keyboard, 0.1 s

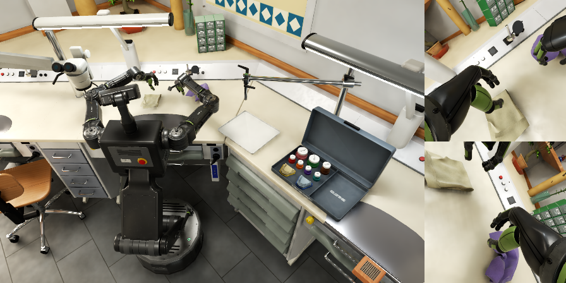R -287 1161 1637, 11 97 21, -53 -13 84, 27, tips 15 26 125, 24 67 126, 6 68 126, -10 41 67, -22 39 60. L -470 1115 1653, 16 98 6, -24 10 -97, 35, tips 15 -22 124, 24 -72 125, 6 -72 125, -10 -40 66, -22 -39 59. Base. Camera 1235, -4 71 70, 100 6 0

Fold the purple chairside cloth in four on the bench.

R> d3 f3 w5 e3 j1 z3 thumb -1 -1 0 index 0 1 0 middle 0 1 0
